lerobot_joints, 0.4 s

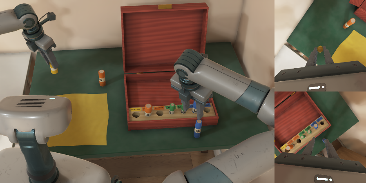R joints 117 56 -97 125 96 -95 95, 525 -303 113, 23 -11 -97, -46 -89 -1, 45. L joints 117 48 -109 99 102 -75 22, 664 281 96, 23 -11 -97, -44 -90 0, 26. Torso joints 456. Base. Camera -362 -330 1044, 70 18 -70, 24 -97 0
{"right_j1.pos": 117.2, "right_j2.pos": 55.6, "right_j3.pos": -97.3, "right_j4.pos": 124.7, "right_j5.pos": 95.9, "right_j6.pos": -94.8, "right_j7.pos": 95.0, "right_grip.pos": 36, "left_j1.pos": 116.9, "left_j2.pos": 48.1, "left_j3.pos": -108.5, "left_j4.pos": 98.8, "left_j5.pos": 101.7, "left_j6.pos": -75.4, "left_j7.pos": 22.3, "left_grip.pos": 20, "t1.pos": 456.0, "forward.pos": 0.0, "left.pos": 0.0, "turn_left.pos": 0.0}

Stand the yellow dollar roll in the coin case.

{"right_j1.pos": 118.8, "right_j2.pos": 57.0, "right_j3.pos": -98.7, "right_j4.pos": 125.4, "right_j5.pos": 96.8, "right_j6.pos": -98.2, "right_j7.pos": 107.2, "right_grip.pos": 36, "left_j1.pos": 117.7, "left_j2.pos": 40.2, "left_j3.pos": -106.3, "left_j4.pos": 106.6, "left_j5.pos": 102.7, "left_j6.pos": -73.1, "left_j7.pos": 30.5, "left_grip.pos": 0, "t1.pos": 455.4, "forward.pos": 0.0, "left.pos": 0.1, "turn_left.pos": 0.0}
